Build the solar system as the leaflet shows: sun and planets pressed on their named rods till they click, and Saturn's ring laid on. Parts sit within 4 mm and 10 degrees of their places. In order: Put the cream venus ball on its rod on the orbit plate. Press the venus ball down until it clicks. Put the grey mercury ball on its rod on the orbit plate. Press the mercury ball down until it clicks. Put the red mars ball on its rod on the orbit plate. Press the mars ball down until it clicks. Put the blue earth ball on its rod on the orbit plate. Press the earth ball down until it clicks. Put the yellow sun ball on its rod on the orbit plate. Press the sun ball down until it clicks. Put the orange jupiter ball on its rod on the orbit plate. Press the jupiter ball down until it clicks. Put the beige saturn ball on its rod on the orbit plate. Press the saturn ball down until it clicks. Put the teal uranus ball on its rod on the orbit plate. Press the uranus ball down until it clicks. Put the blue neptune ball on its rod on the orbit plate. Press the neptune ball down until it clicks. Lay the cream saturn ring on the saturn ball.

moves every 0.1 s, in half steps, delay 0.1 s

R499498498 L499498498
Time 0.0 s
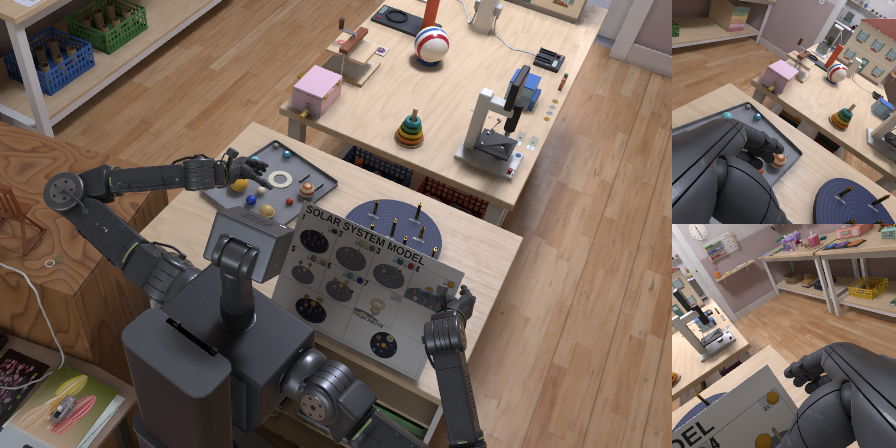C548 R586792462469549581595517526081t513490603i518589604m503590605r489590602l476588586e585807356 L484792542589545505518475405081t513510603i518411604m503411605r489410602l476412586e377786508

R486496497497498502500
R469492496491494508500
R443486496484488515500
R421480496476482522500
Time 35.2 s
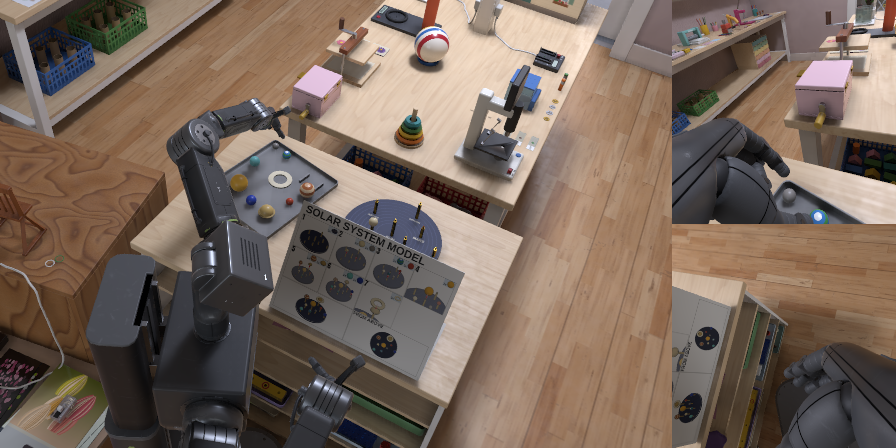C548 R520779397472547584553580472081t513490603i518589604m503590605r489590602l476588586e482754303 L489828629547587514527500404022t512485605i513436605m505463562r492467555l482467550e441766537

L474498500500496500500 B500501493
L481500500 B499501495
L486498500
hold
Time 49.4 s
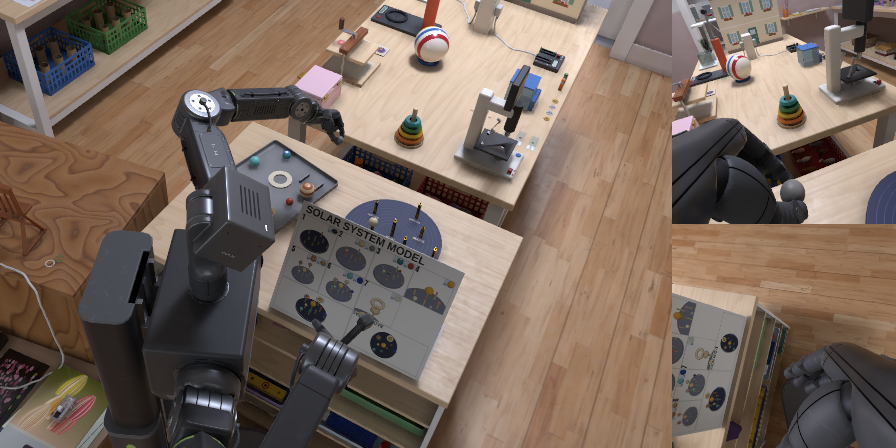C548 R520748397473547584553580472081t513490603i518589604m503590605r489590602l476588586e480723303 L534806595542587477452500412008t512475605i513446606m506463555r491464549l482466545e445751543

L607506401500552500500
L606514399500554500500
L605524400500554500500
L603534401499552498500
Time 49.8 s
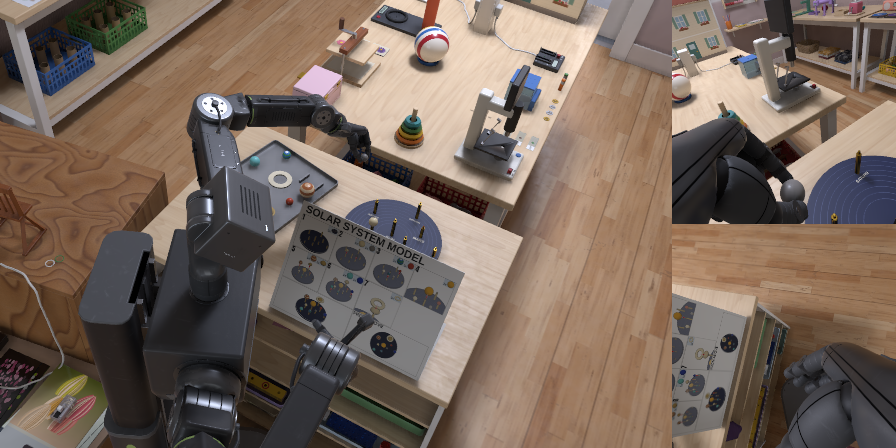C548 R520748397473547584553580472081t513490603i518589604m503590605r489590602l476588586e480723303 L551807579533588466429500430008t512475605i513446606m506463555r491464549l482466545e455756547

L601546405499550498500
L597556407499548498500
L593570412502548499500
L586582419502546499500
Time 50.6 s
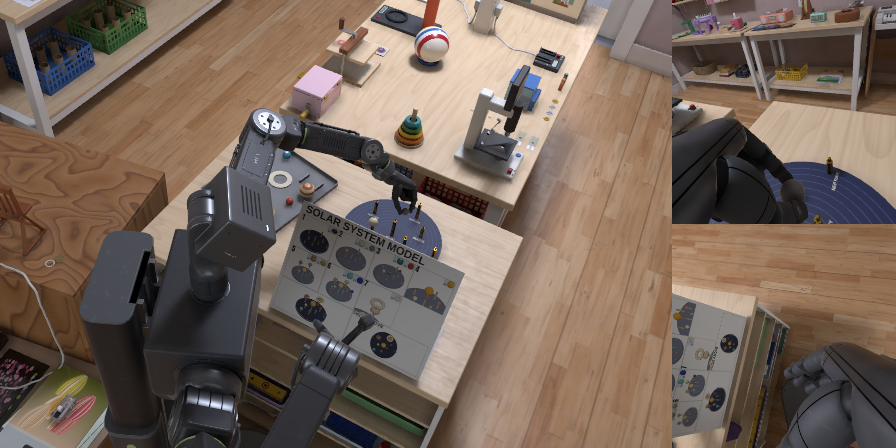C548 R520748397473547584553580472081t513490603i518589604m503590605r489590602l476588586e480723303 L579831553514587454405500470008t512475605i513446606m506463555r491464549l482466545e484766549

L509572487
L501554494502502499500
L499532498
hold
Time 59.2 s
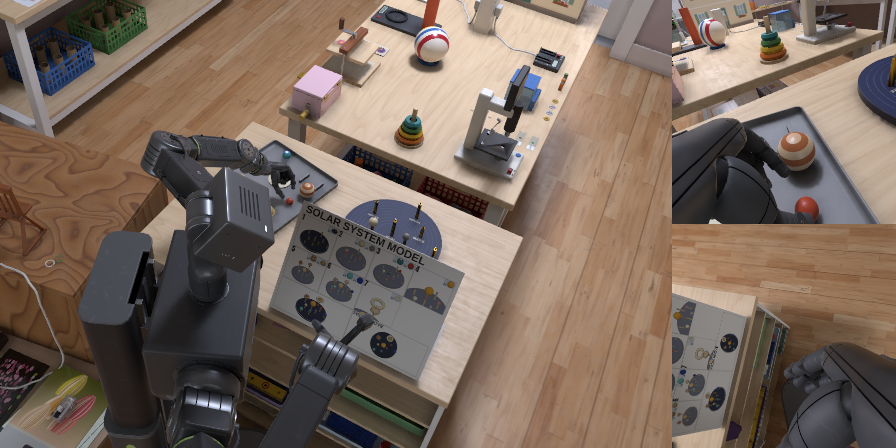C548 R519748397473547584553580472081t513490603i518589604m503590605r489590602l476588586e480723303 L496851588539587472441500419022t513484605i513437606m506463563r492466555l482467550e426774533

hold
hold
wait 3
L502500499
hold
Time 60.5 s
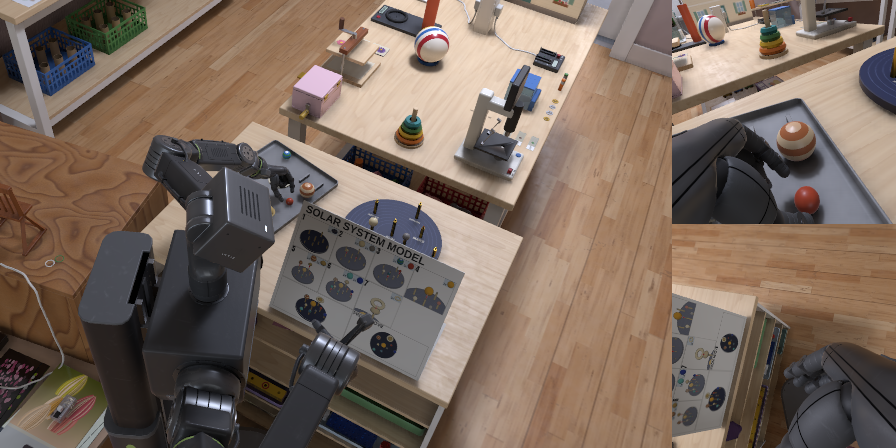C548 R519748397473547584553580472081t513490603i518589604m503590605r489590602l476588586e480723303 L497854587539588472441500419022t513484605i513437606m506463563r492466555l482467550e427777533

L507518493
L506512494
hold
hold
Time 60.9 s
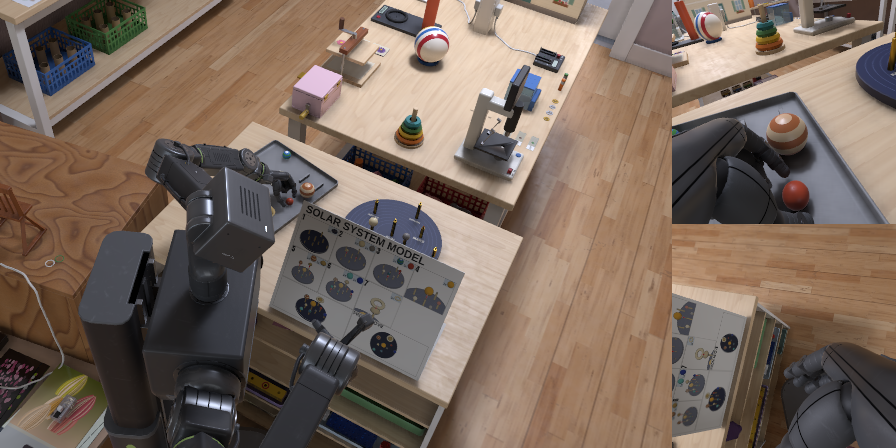C548 R520748397473547584553580472081t513490603i518589604m503590605r489590602l476588586e480723303 L498857586539588472441500419022t513484605i513437606m506463563r492466555l482467550e428778533

hold
L500500500t500495500i500503500
Lt500493500i500506500
Lt500493500
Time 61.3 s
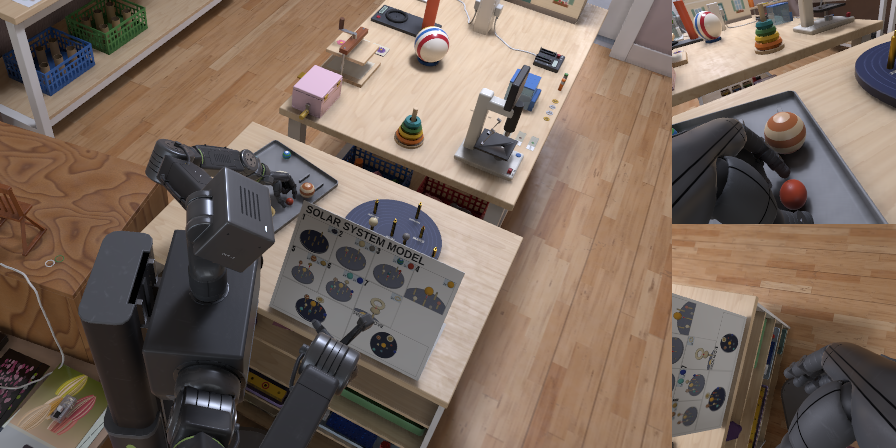C548 R520748397473547584553580472081t513490603i518589604m503590605r489590602l476588586e480723303 L498857587539588472441500419015t513480605i513441606m506463563r492466555l482467550e428779533

Lt500494500i500506500
Lt500495500i500506500
Lt500495500i500506500
Lt500496499i500504499m500500499
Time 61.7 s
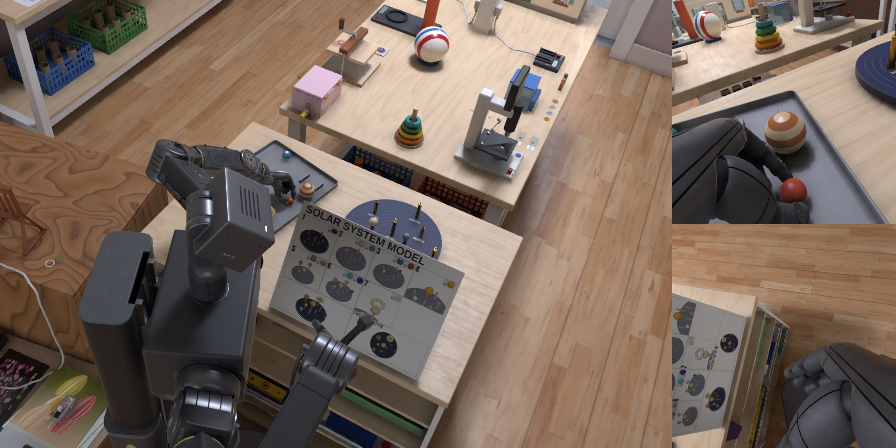C548 R519748397473547584553580472081t513490603i518589604m503590605r489590602l476588586e480723303 L498857587539588472441500419010t513476605i513444606m506463563r492466555l482467550e428779533

Lt500493498i501507498m500500497r500500498l500500498
hold
Lt500491498i501509498m500500497r500500498
Lm500500497r500500498l501500498
hold
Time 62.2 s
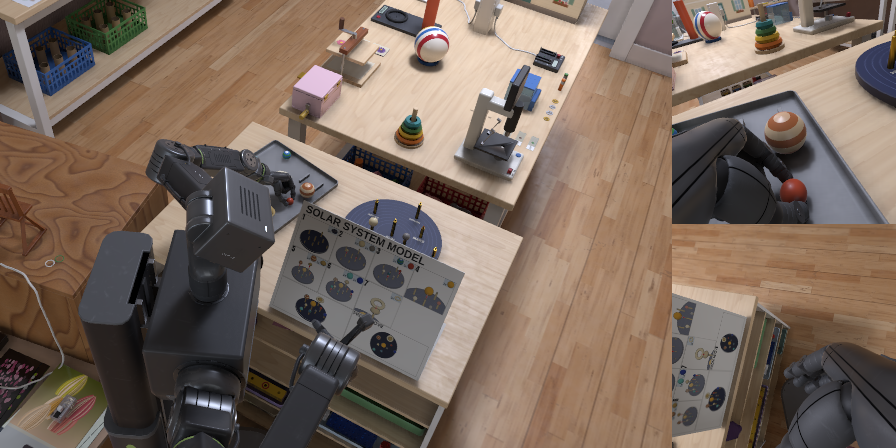C548 R519748397473547584553580472081t513490603i518589604m503590605r489590602l476588586e480723303 L498857587539588472441500419009t513475605i512445606m506463559r492466553l482467547e428779533

Lm500500497r500500498l501499498
hold
hold
L499496498r500499498l500500499
L499490498
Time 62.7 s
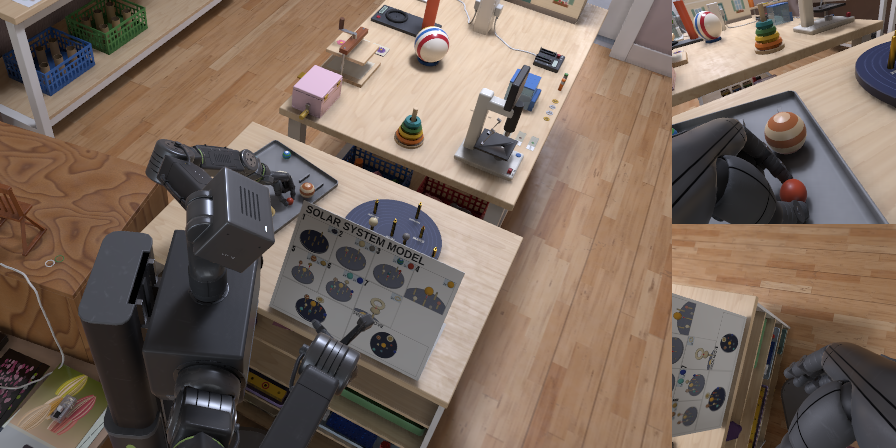C548 R520748397473547584553580472081t513490603i518589604m503590605r489590602l476588586e480723303 L498857586539588472441500419009t513475605i512445606m506463556r492466550l482466545e428778533

L501474497
L503454501500502500500
L515424505
L532400513500504500500
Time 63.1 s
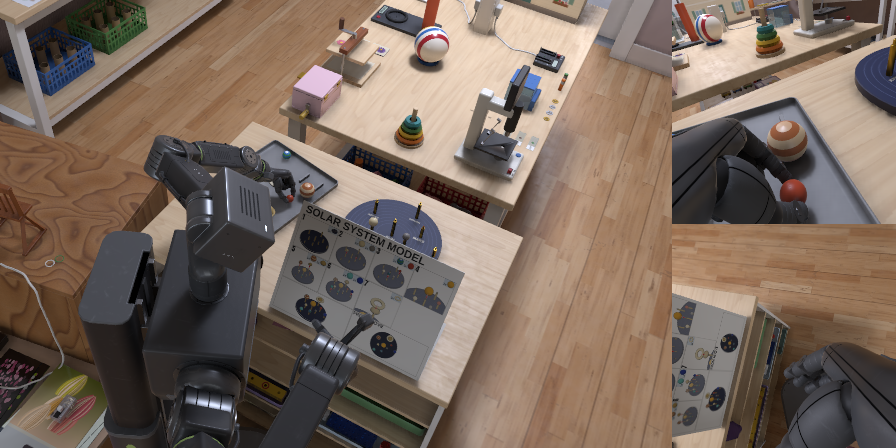C548 R519748397473547584553580472081t513490603i518589604m503590605r489590602l476588586e480723303 L499851587539588472441500419009t512475605i512445606m506463556r492465549l482466545e427773534

L560392523499504498500
L588400534499506498500
L612422545499508498500
L629442553500510500500
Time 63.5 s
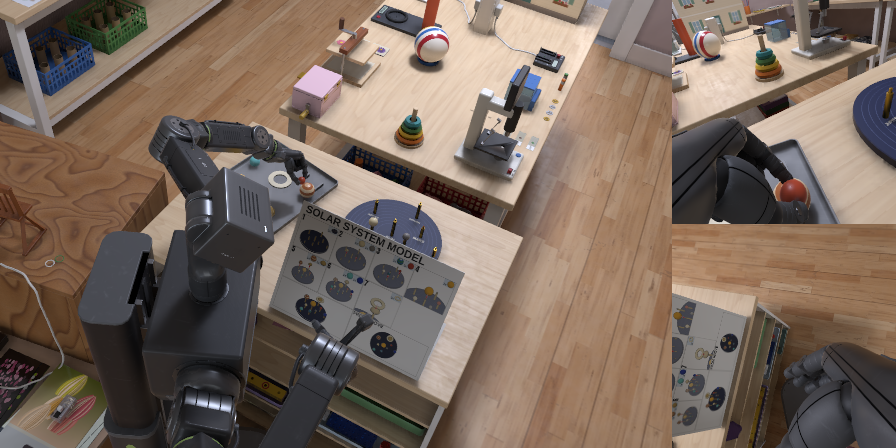C548 R519748397473547584553580472081t513490603i518589604m503590605r489590602l476588586e480723303 L510835592538587470438500421009t512475605i512445606m506463556r492465549l482466545e434763539

L638462557500512500500
L641474555500512500500
L645482545502510499500
L648486531502508499500
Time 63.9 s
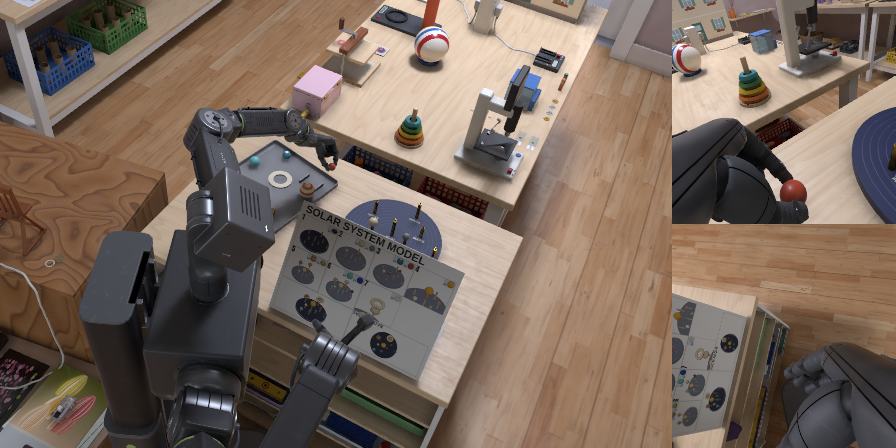C548 R520748397474547584553580472081t513490603i518589604m503590605r489590602l476588586e480723303 L536830601535587466433499426008t512475605i512445606m506463556r492465549l482466545e455765547

L651488510502510499500
L649490488502512499500
L643496461502514499500
L634500436504516500500
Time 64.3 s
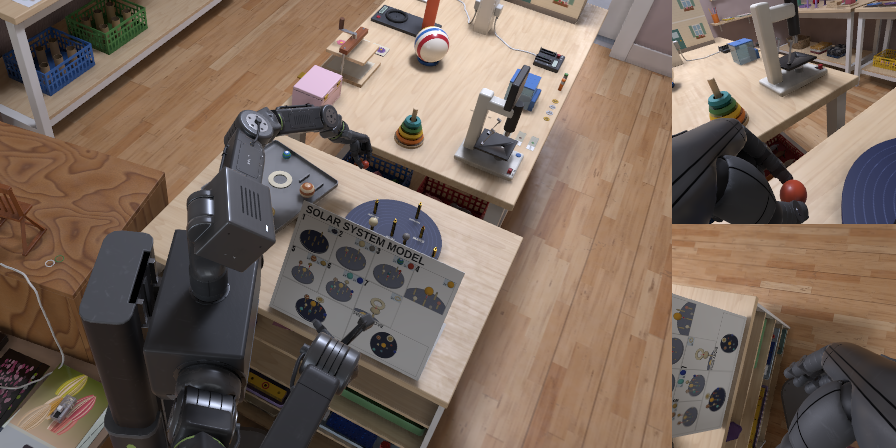C548 R520748397473547584553580472081t513490603i518589604m503590605r489590602l476588586e480723303 L557829600534587464428499430008t512475605i512445606m506463556r492465549l482466545e477767549

L622506413504518500500
L609506395502520499500
L598510383502522499500
L591512378500522500500
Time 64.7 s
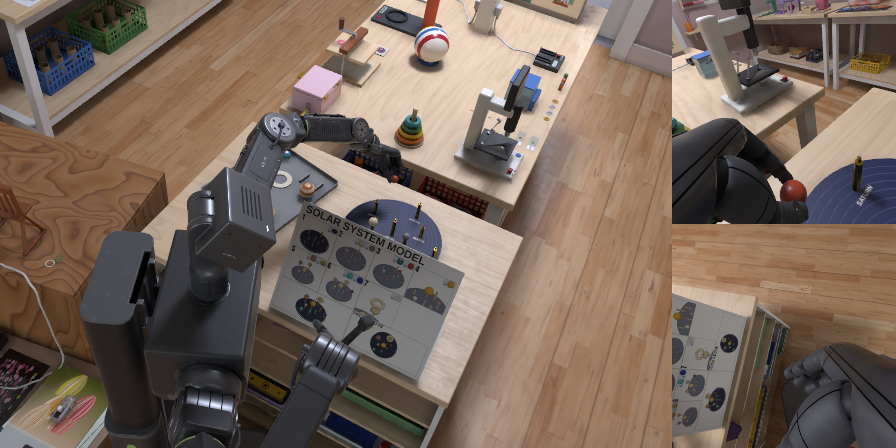C548 R520748397473547584553580472081t513490603i518589604m503590605r489590602l476588586e480723303 L576831585530588462421500438008t512475605i512445606m506463556r492465549l482466545e487767548

L585516380500522500500
L577520387499518498500
L566526399499512498500
L553532416
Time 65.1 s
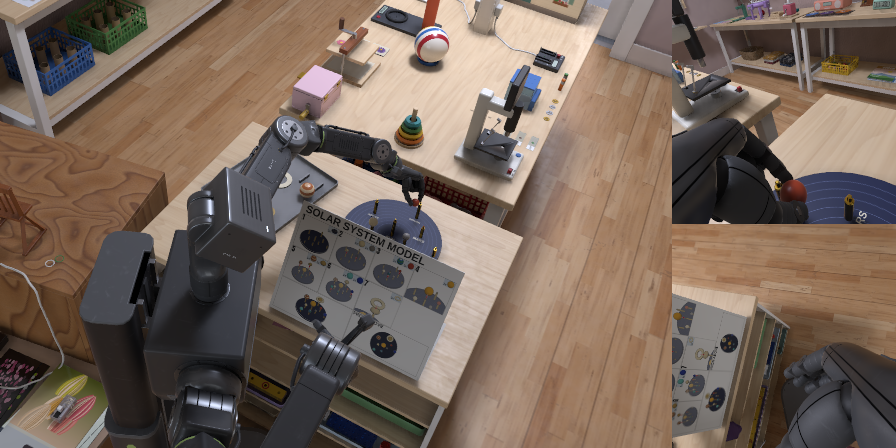C548 R520748397473547584553580472081t513490603i518589604m503590605r489590602l476588586e480723303 L589834567526587459415500447008t512475605i512445606m506463556r492465549l482466545e494767546

L534534442
L519534467
L508524483
hold
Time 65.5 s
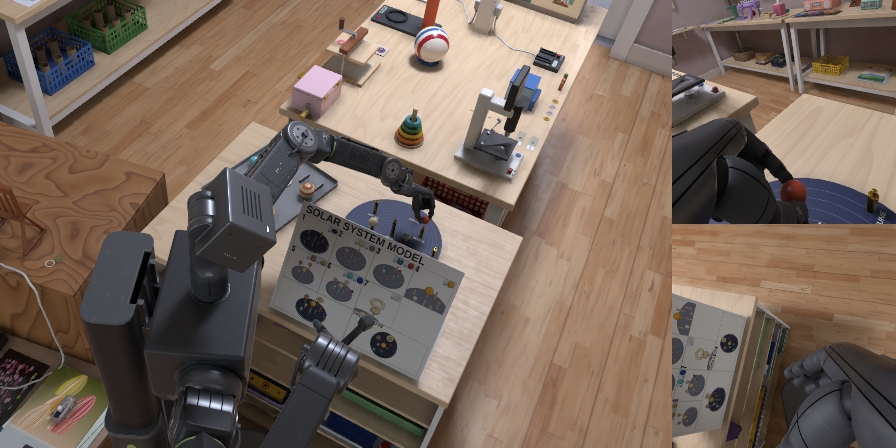C548 R520748397473547584553580472081t513490603i518589604m503590605r489590602l476588586e480723303 L594840559525587458415500448008t512475605i512445606m506463556r492465549l482466545e499769545

hold
L497498499
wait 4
L496496498
hold
hold
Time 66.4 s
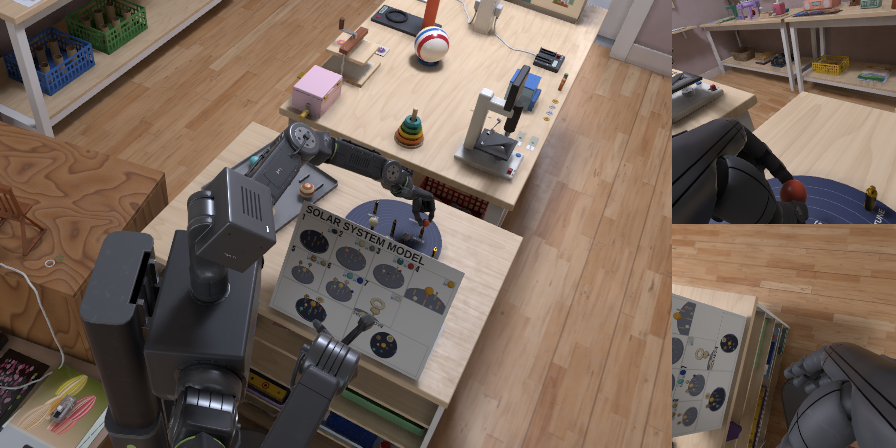C548 R520748397473547584553580472081t513490603i518589604m503590605r489590602l476588586e480723303 L594840559525587458415500448008t512475605i512445606m506463556r492465549l482466545e499769545

hold
L497500499
L494504499
L494508499
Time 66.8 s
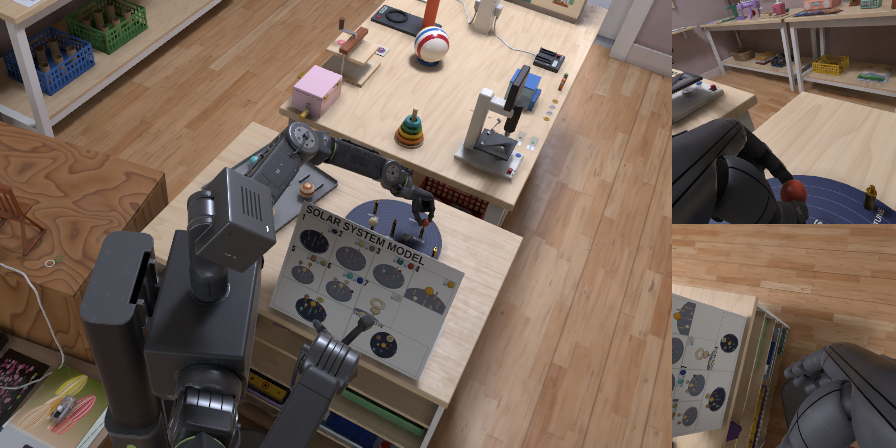C548 R520748397473547584553580472081t513490603i518589604m503590605r489590602l476588586e480723303 L593841559525587458415500448008t512475605i512445606m506463556r492465549l482466545e499769545

L496510498
L497510499
L499508498
hold
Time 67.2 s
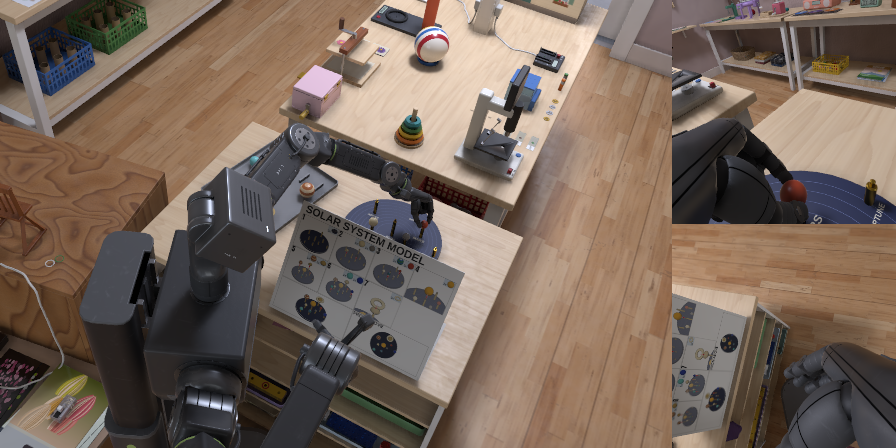C548 R520748397473547584553580472081t513490603i518589604m503590605r489590602l476588586e480723303 L593843559525587458415500448008t512475605i512445606m506463556r492465549l482466545e499770544

hold
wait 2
Lt501496499i501504499
Lt500501500i500501500
Li500499500
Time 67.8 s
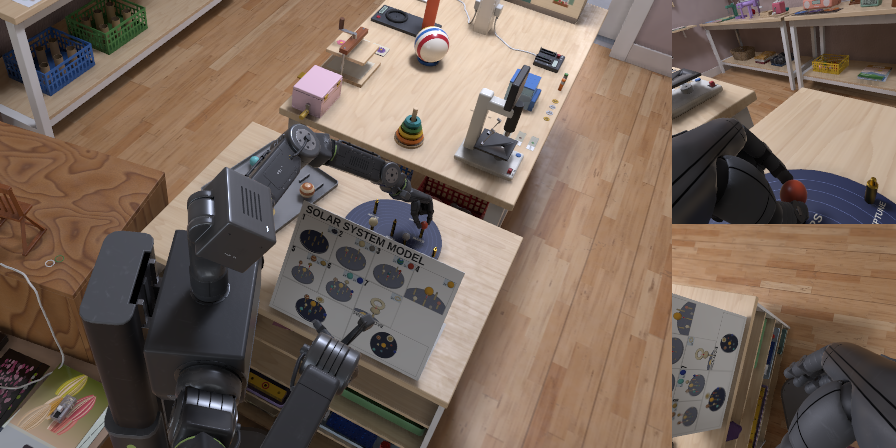C548 R520748397473547584553580472081t513490603i518589604m503590605r489590602l476588586e480723303 L593843559525587458415500448010t513476605i513445606m506463556r492465549l482466545e500770544

Lt500501500i500498500
Lt500502500i500498500
Lt500503500i500497500
Lt500505500i500496500m500500502r500500502l500500501
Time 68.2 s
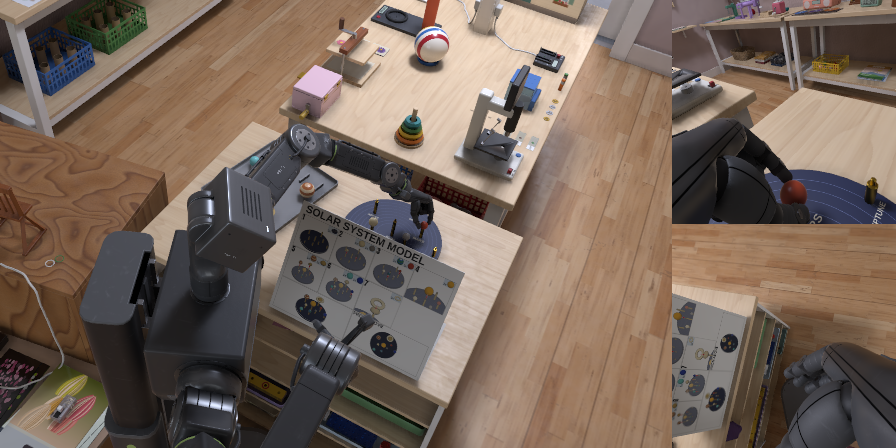C548 R520748397473547584553580472081t513490603i518589604m503590605r489590602l476588586e480723303 L593843559525587458415500448013t512478605i513442606m506463556r492465549l482466545e500770544

Lt500503499i500498499m500500504l500500503
Lm499500505
Lr500500502l500500502
L497494499l500500501
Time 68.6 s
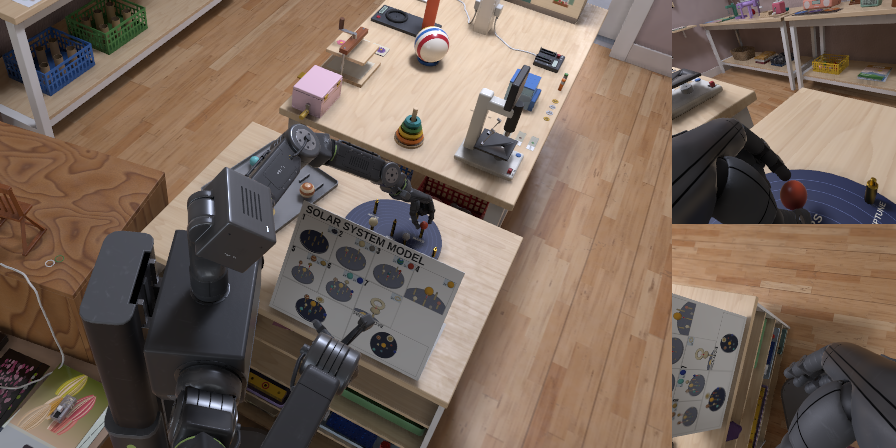C548 R520748397473547584553580472081t513490603i518589604m503590605r489590602l476588586e480723303 L593843559525587458415500448017t512481604i513440605m505463561r492465552l482466548e500770544

L497486499t500499500m500500502r500500502l500500501
L496476498t500496500i500504500r500501503l501501502
L496470498
L496470498t500496500i500504500
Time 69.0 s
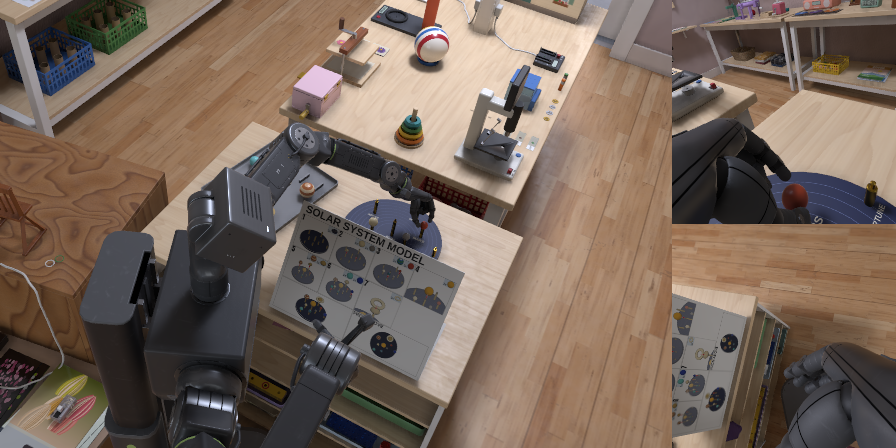C548 R520748397473547584553580472081t513490603i518589604m503590605r489590602l476588586e480723303 L593840559525587458415500448013t512478604i513443605m505464562r492466555l482467550e498769545

L498478497t500497500i500504500
L498486497t500497500i500504500
Lt500497500i500504500
L497496499t500497500i500504500
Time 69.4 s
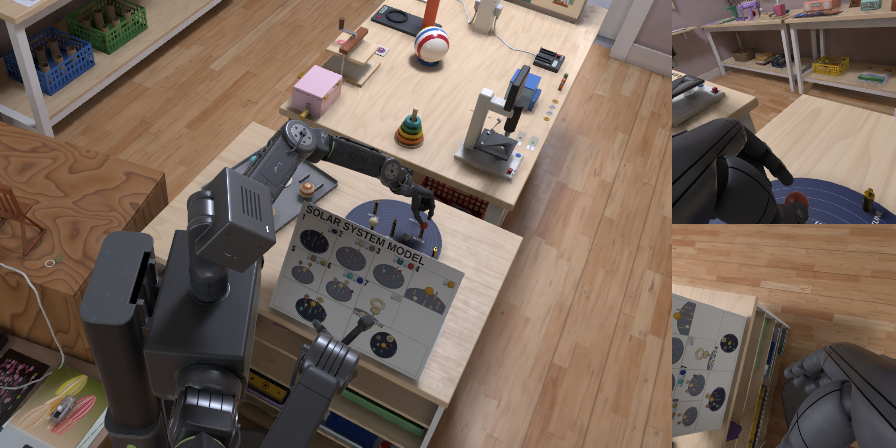C548 R520748397473547584553580472081t513490603i518589604m503590605r489590602l476588586e480723303 L593838559525587458415500448006t513474604i513448605m505464563r492466555l483467550e497768545

L497500499t500497500i500504500
Lt500496500i500505500
L499504498i501505500
L499508498t500496500i501505500
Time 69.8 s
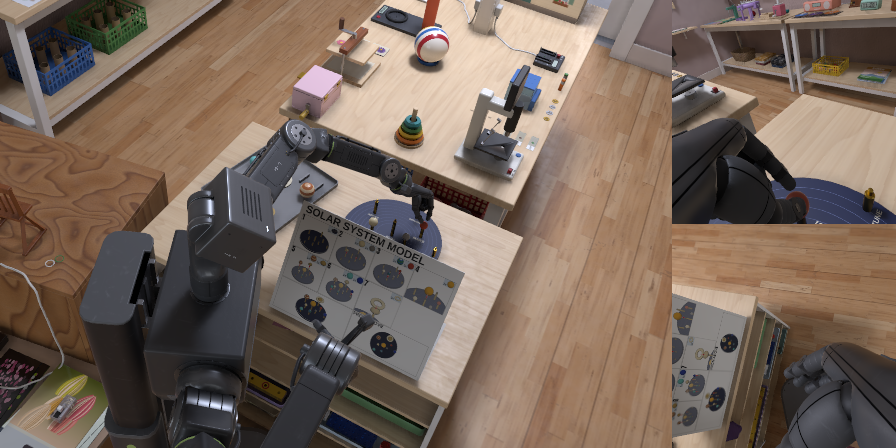C548 R520748397473547584553580472081t513490603i518589604m503590605r489590602l476588586e480723303 L593838559525587458415500448000t513471604i513452605m505463563r492466555l483467550e497768545

L499514498t500496500i501505500
L497520499t500496500
L496522498t500496500i500503499
L496520498t500496500i500501500
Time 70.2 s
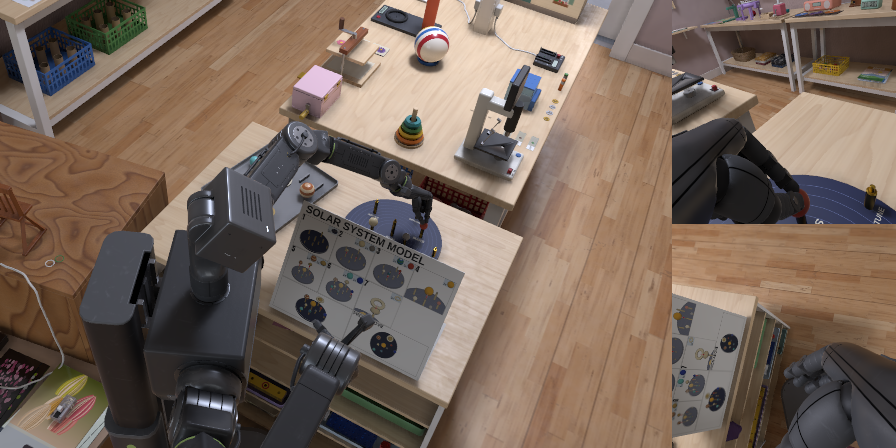C548 R520748397473547584553580472081t513490603i518589604m503590605r489590602l476588586e480723303 L593840559526587458415500448000t513468605i514456606m505463563r492466555l483467550e498769545

L497520495t500493497i501510496m500500499r500500499
L498514497m500500498l500500499
L498502497r500500498l500500498
L498492497t500495498i501508497l500500499
